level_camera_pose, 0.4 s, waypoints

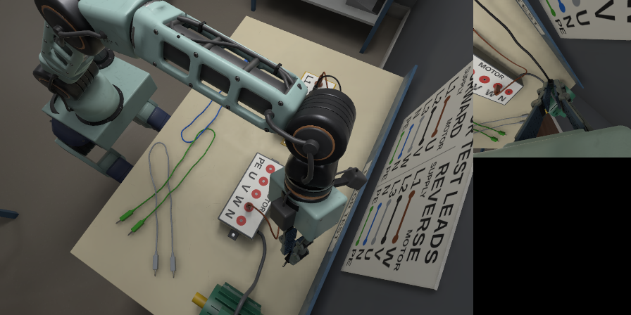R 79 513 5, -1 89 -46, 56 -37 -74, 11. Base. Camera 700, -5 94 35, 100 5 0
R520628251499589454556463426011 B500500500

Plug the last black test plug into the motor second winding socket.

R510625270520592465508463407000
